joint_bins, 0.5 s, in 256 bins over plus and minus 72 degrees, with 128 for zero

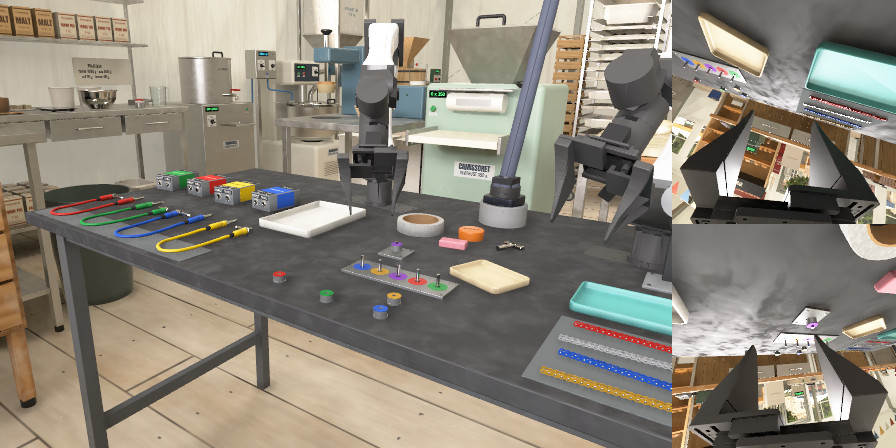R joints 35 -13 133 21 88 -3, 318 -114 69, 48 38 -79, -62 78 0, 75. L joints 8 -43 144 33 87 11, 289 248 106, 69 -16 -70, 5 98 -18, 75. Camera 1031 463 308, -70 -66 -28, -69 73 1

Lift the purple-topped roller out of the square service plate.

145 139 129 114 134 123 255 128 128 128 128 128 128 255
